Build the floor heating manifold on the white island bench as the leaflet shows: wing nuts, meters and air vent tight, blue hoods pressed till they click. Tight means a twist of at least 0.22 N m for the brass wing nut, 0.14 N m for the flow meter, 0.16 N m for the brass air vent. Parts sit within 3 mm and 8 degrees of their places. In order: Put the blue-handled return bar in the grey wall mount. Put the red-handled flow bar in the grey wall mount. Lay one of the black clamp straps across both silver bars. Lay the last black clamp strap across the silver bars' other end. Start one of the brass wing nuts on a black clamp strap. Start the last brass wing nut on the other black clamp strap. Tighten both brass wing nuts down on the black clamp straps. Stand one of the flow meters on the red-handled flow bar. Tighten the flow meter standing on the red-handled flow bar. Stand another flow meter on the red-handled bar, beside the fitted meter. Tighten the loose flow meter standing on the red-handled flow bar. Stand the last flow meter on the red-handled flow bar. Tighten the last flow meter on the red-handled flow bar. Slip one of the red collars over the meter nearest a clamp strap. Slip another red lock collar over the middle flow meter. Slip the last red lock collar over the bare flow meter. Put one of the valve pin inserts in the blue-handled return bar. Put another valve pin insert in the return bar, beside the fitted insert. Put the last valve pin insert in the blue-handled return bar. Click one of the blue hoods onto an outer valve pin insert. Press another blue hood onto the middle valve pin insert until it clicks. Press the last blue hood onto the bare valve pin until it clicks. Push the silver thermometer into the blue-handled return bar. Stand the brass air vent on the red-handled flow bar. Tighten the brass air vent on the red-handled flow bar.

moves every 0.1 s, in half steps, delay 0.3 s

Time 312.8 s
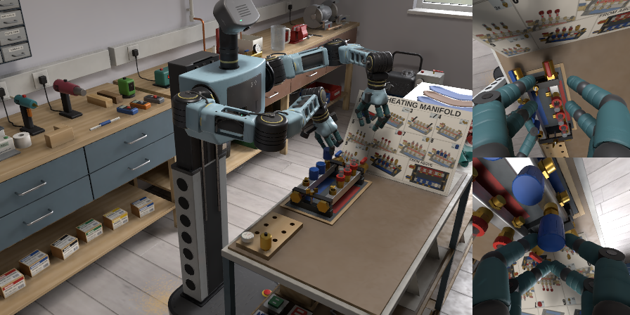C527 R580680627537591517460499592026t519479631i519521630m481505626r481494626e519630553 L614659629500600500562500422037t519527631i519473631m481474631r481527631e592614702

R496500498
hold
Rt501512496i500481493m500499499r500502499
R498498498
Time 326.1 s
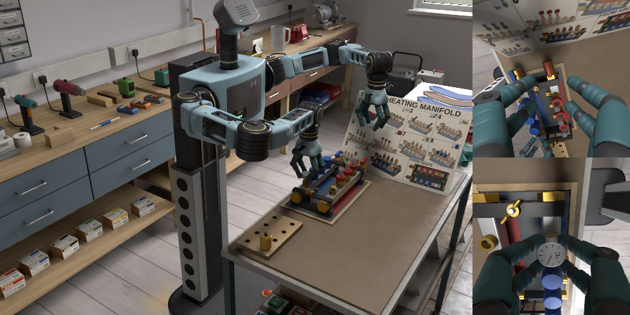C527 R554689594500600500420500560014t519485631i519515630m481516630r481485630e506629535 L614659629500600500562500422037t519527631i519473631m481474631r481527631e592614702

Ri501490496m501489496r501512495
hold
R498500498
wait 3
R496506500
R496514500t500504499i501492497m501491497r501509497
Rt500501499i500497499m500497499r500503499
Rt500499500i500501500m500501500r500499500
Rt500497500i500503500m500503500r500497500
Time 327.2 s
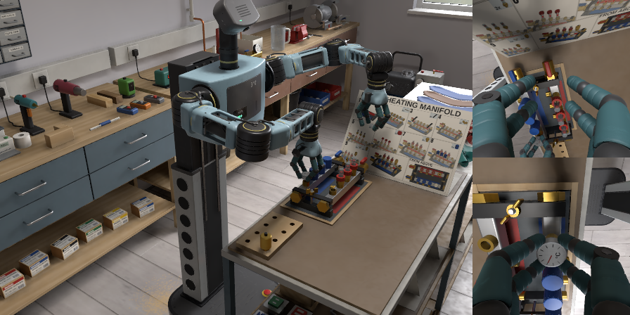C527 R554690594500600500420500560014t519485631i519516630m481516630r481485630e506629535 L614659630500600500562500422037t519527631i519473631m481474631r481527631e592614702

Rt500495500i500505500m500505500r500495500
Rt500490500i500509500m500509500r500491500
R498500498t500491500i500509500m500509500r500491500
Rt500495500i500505500m500504500r500495500
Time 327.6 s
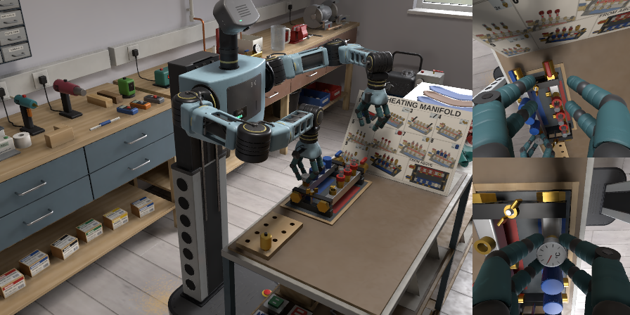C527 R554691594500600500420500560020t519482631i519518630m481519631r481482631e506630535 L614659630500600500562500422037t519527631i519473631m481474631r481527631e592614702

hold
R496500500
hold
hold
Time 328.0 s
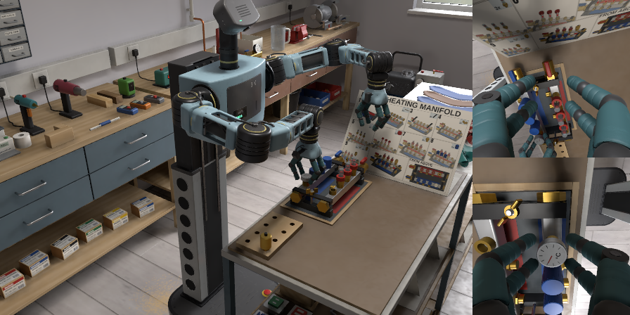C527 R554691594500600500420500560035t519474631i519526631m481525631r481475631e506630535 L614659629500600500562500422037t519527631i519473631m481474631r481527631e592614702

hold
R492470488500494500500
R483442473500482500500t500504500i500496500m500496500r500504500
R462438431500456500500t500503499r500505499
R441454392500432500500t500503500r500503500
R421476358500412502500t500503500i500495499m500495499r500506499
R413492345500402502500t500508498i500488496m500487496r500513496
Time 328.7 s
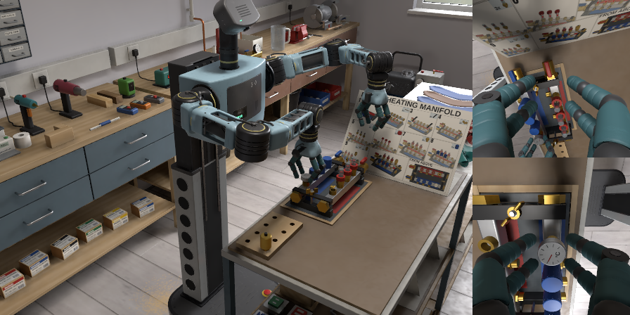C527 R552686592500600500417500556032t519476631i519524631m481524631r481476631e503627532 L614659630500600500562500422037t519527631i519473631m481474631r481527631e592614702

R411502341500398502500t500501500i500497500m500497500r500503500e340496435
R411510341500398502500t500498501i500503501m500503501r500497501e334496451
R411514341500398502500
R411518341498398500500
